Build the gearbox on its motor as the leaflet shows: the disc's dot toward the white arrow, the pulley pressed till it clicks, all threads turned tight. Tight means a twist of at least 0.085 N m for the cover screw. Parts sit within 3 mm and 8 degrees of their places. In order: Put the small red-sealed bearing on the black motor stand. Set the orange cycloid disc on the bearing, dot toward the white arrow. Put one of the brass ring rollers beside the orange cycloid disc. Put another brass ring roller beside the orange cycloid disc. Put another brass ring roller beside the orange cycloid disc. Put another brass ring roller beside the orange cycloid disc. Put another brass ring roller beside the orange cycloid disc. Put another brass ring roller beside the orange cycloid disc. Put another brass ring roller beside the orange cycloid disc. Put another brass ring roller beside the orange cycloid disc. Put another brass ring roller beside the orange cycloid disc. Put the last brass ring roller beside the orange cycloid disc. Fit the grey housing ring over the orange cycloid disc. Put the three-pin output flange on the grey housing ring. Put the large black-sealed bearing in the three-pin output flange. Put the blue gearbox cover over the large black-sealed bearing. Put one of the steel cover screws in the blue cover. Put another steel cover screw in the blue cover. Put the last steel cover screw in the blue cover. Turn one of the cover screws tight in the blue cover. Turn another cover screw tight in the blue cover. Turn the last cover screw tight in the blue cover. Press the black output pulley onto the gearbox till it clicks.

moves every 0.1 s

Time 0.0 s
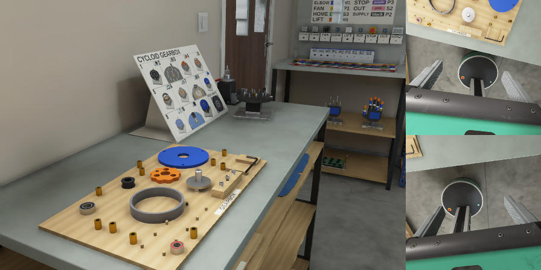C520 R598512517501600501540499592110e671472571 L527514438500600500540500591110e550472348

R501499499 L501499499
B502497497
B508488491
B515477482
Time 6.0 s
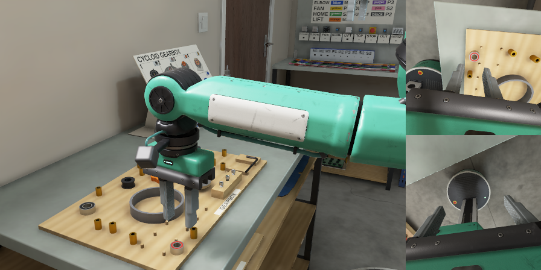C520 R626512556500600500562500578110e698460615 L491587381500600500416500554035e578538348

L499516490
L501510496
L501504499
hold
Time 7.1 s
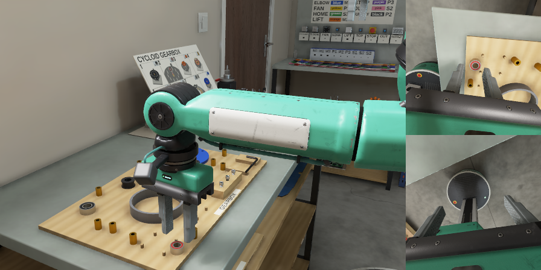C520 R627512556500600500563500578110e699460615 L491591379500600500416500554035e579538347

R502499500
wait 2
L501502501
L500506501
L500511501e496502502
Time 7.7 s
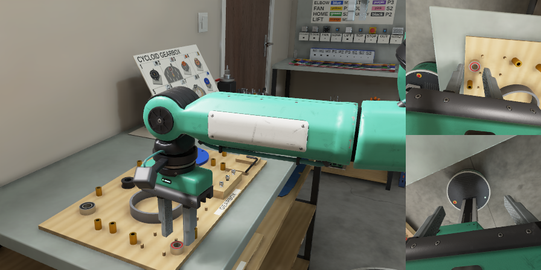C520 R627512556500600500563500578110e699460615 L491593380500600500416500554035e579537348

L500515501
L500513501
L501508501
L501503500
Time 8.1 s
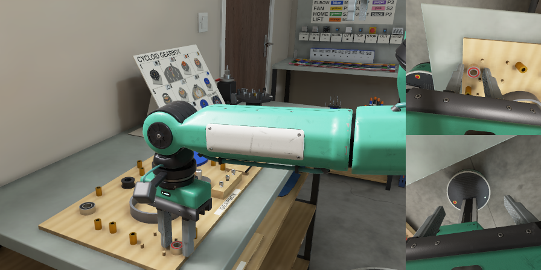C520 R627512556500600500563500578110e699460615 L490599380500600500416500554035e578538348

L501500500
hold
L501498500500500500465
hold
hold
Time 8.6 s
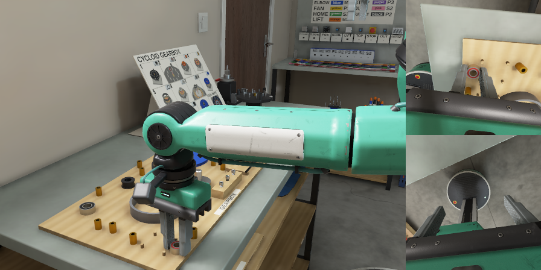C520 R627512556500600500563500578110e699460615 L490599380500600500416500554023e578538348

hold
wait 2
L502489500
L502480501
L502476505e498501501
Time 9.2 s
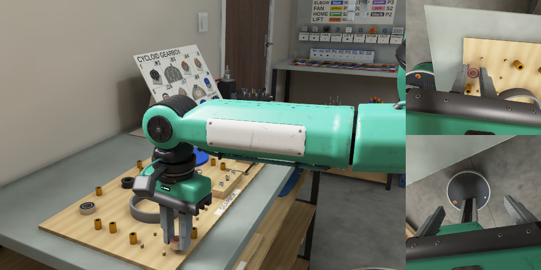C520 R627512556500600500563500578110e699460615 L490595380500600500416500554023e578537348

L504477511
L509481526
L513485542e492496503
L515489551e488495505
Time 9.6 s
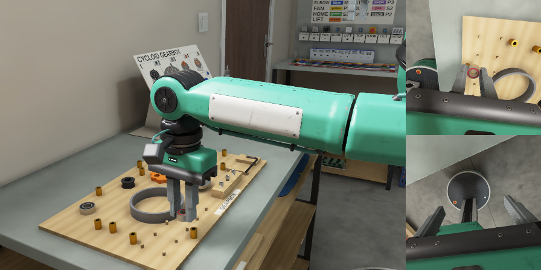C520 R627512556500600500563500578110e699460615 L493587391500600500416500554023e577537348

L516491553e484492507
L517493553e482488508
L517494553e479486510
L516494553e477485512
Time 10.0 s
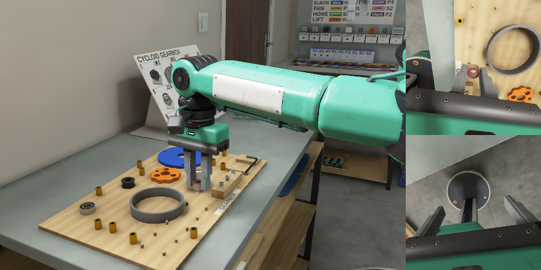C520 R627512556500600500563500578110e699460615 L500584414500600499416500554023e569532352

L516494553e474479514
L516493553
L517494554
L516493553
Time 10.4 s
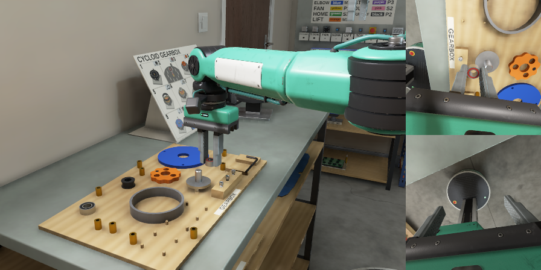C520 R627512556500600500563500578110e699460615 L507582437500600499416500554023e558523359

L516494552
L516494552
L516494554
L516493554
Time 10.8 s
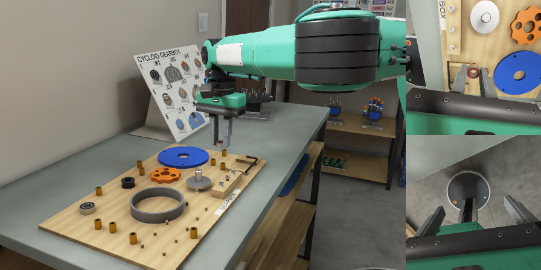C520 R627512556500600500563500578110e699459615 L513580459500600499416500554023e544514372

L516493553e470478545
L516493552e473477547
L516493552e476478547
L516493553
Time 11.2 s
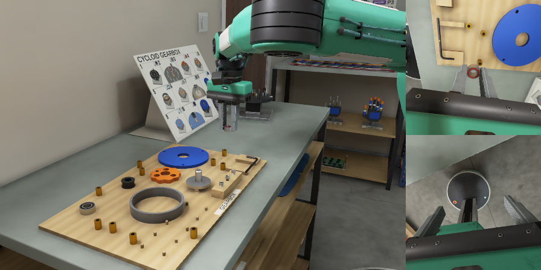C520 R627512556500600500563500578110e699460615 L520578483500600500416500554023e532504392

L515494553
L516494552
L516494552e487489554
L516494553e490489556
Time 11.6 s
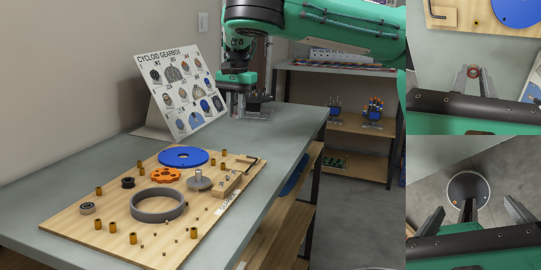C520 R627512556500600500563500578110e699459615 L527576506500600500416501554023e525499415

L516494552e494490556
L516494552
L516494553
L515494552
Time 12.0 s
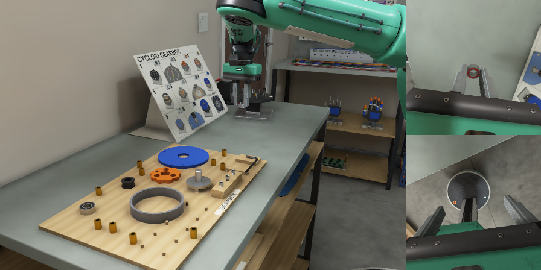C520 R627512556500600500563500578110e699460615 L533574529501600499416501554023e523495439

L515494551
L516494551501500501500e509496553
L516494552
L516493552
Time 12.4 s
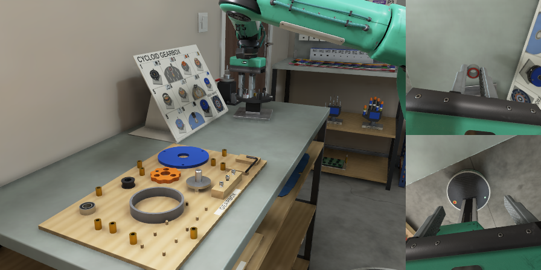C520 R627512556500600500563500578110e699459615 L540572551500600500416500554023e526494462

L515494552
L515494551
L514495548
L513495542
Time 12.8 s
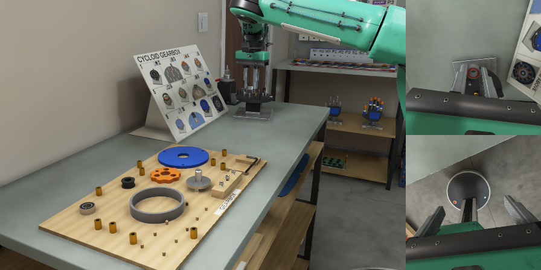C520 R627512556500600500563500578110e699459615 L546570574500600499416501554023e534497483

L511496535
L509498531
L508499529
L508503526e519508527
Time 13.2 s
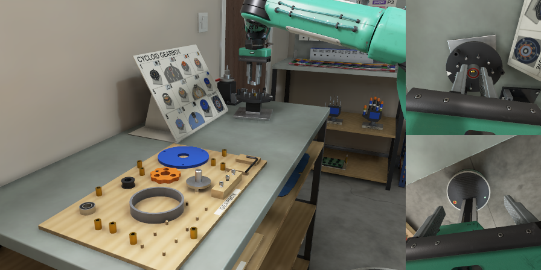C520 R627512556500600500563500578110e699459615 L551569589500600500416501554023e542500497

L507506522e518508524
L504507512
L501506503
L499503499
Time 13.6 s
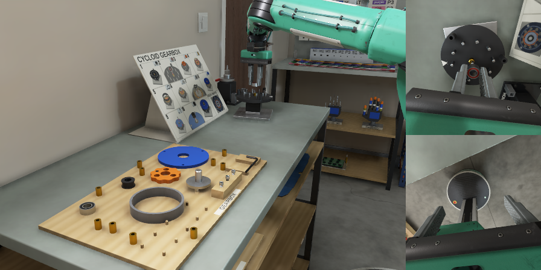C520 R627512557500600500563500578110e699460615 L553572596500600500416500554023e547502503

hold
hold
hold
L501499498
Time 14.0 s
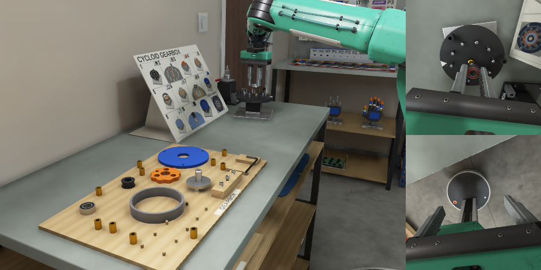C520 R627512557500600500563500578110e699460615 L553573596500600500416500554023e547502503

hold
L501500496
L502500495
L502501496
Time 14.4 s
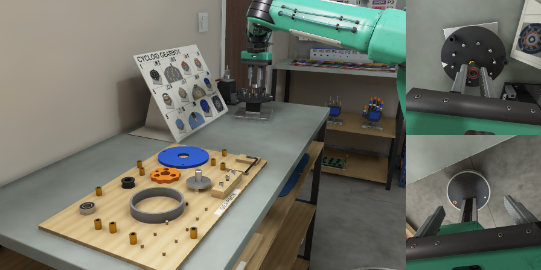C520 R627512557500600500563500578110e699460615 L553573595500600500416500554023e546502503

L502503497
L501504497
L500504498
L500504498
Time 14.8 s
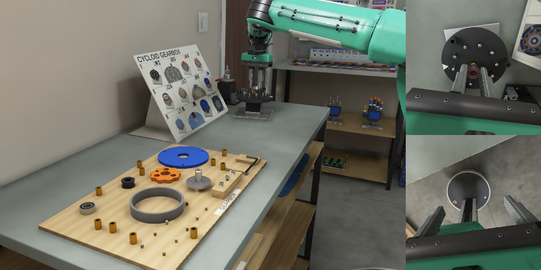C520 R627512557500600500563500578110e699460615 L553575594500600500416500554023e546503502

L501504498
L500504499
L500504499
L500504499
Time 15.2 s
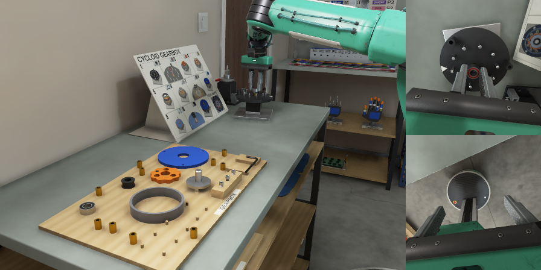C520 R627512557500600500563500578110e699460615 L553577594500600500416500554023e546504503

L500504498
L500504498
L500504498
L501504498
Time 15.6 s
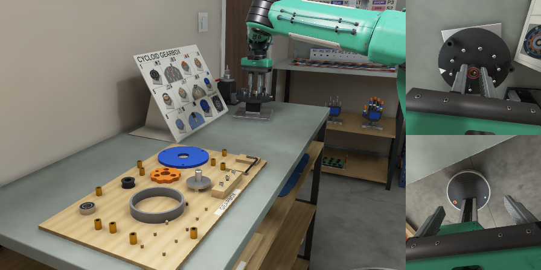C520 R627512557500600500563500578110e699460615 L553579594500600500416500554023e546505503

L501505498
L500505498
L500504498
hold
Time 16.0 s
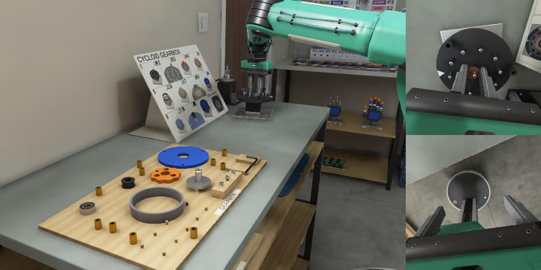C520 R627512557500600500563500578110e699460615 L553582594500600500416500554023e546507503

hold
L501500498500500500510
hold
hold
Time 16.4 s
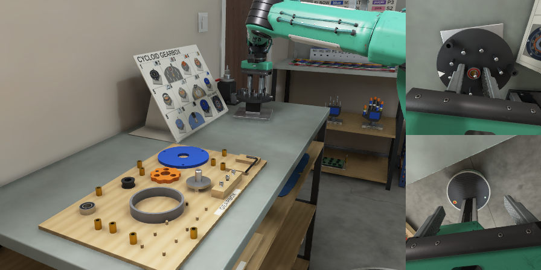C520 R627512557500600500563500578110e699460615 L553582594500600500416500554033e546507503

L500499499
L500494499
L500484499
L499478496
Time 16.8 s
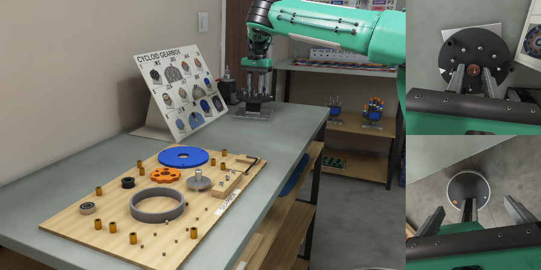C520 R627512557500600500563500578110e699460615 L553578594500600500416500554033e546505503

L497479491
L492483482500497500540
L486489472500491500540
L481493463500487500540
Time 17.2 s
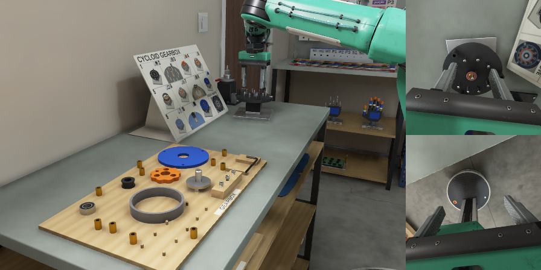C520 R627512557500600500563500578110e699460615 L549572586500600500412500547070e541500496

L479497457500486500521
L478499454500487500500e479491460
L476500451500489500500e480491458
L477500453499490499500
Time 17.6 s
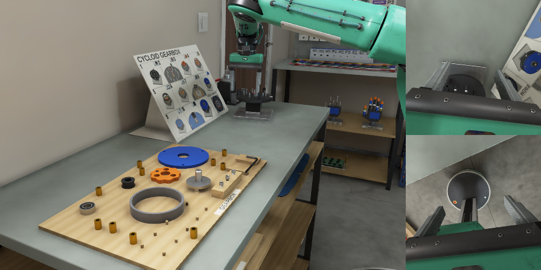C520 R627512556500600500563500578110e699460615 L539572566499600501405499530081e532495477

L477501453499490499500
L480501459500488500500
L483501466500484500500
L485501468499483500500
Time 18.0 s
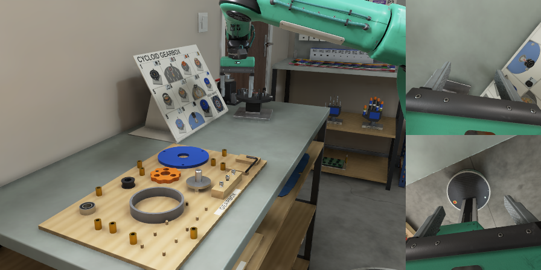C520 R627512556500600500563500578110e699459615 L530573550500600500400500509081e526494460

R501499500 L482501464499483500500
L479502458500484500500e495497463
L477503453500484500500
L476502451500484500500
